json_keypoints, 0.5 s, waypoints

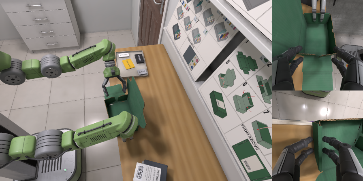R 624 -120 47, 1 27 -96, -10 96 26, 26, tips 18 -21 147, 18 21 147, -18 21 146, -18 -21 147. L 605 103 104, 5 -64 -77, -100 -8 0, 84, tips 18 50 146, 18 -50 146, -18 -50 147, -18 50 147. Base. Camera 585 -443 862, 15 57 -81, 98 -20 4
{"right": {"points": [622.8, -151.8, 162.5, 626.6, -141.7, 40.9, 622.1, -98.0, 52.9], "thumb": [18.4, -20.8, 146.5], "index": [18.4, 20.7, 146.6], "middle": [-18.4, 20.7, 146.4], "ring": [-18.4, -20.7, 146.8]}, "left": {"points": [599.0, 180.2, 195.5, 553.0, 99.4, 103.4, 657.1, 107.3, 103.7], "thumb": [18.4, 50.3, 146.4], "index": [18.4, -50.1, 146.5], "middle": [-18.4, -50.3, 146.5], "ring": [-18.4, 50.2, 146.6]}, "base": [0.0, 0.0, 0.000]}

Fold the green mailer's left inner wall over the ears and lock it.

{"right": {"points": [623.2, -128.4, 216.6, 618.0, -122.9, 92.8, 629.0, -63.3, 111.1], "thumb": [18.4, -29.8, 146.5], "index": [18.4, 29.7, 146.6], "middle": [-18.4, 29.7, 146.4], "ring": [-18.4, -29.7, 146.9]}, "left": {"points": [558.2, 231.0, 195.2, 537.1, 145.2, 104.9, 611.5, 170.4, 98.0], "thumb": [18.4, 44.3, 146.5], "index": [18.4, -39.4, 146.5], "middle": [-18.4, -39.6, 146.5], "ring": [-18.4, 39.5, 146.6]}, "base": [0.0, -0.1, 0.000]}
